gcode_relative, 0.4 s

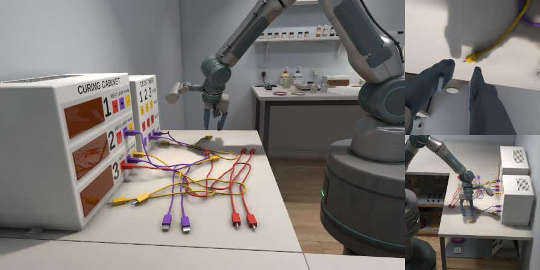R 591 55 58, 33 -42 -85, 90 40 15, 33. Base. Camera 164 904 314, 45 -84 -30, -88 -47 -3

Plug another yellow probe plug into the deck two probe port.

G91 G1 X7.7 Y1.5 Z-3.2 A5.9 B4.5 C-8.4 S26.8
